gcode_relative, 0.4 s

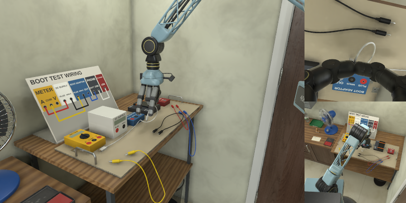R 688 -317 117, -1 1 -100, 13 99 1, 0, tips 0 -12 159, 30 101 173, 0 7 161, -30 100 174. Base. Camera 449 605 452, 24 -92 -32, -97 -26 0

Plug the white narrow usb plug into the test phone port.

G91 G1 X-29.4 Y4.5 Z-35.2
